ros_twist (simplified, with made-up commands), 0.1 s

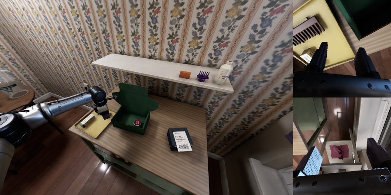R 564 -535 261, 0 0 -100, 0 -100 0, 94. L 583 397 120, 0 0 -100, -74 -67 0, 57. Base. Camera 242 22 634, 73 19 -65, 26 -97 0

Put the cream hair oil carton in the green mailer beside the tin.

right_twist: {linear: {x: 0.000, y: 0.000, z: 0.000}, angular: {x: 0.00, y: 0.00, z: 0.00}}
right_gripper: {position: 0.094}
left_twist: {linear: {x: -0.049, y: 0.178, z: -0.001}, angular: {x: -0.01, y: 0.00, z: 0.75}}
left_gripper: {position: 0.057}
cmd_vel: {linear: {x: 0.000, y: 0.000}, angular: {z: 0.00}}
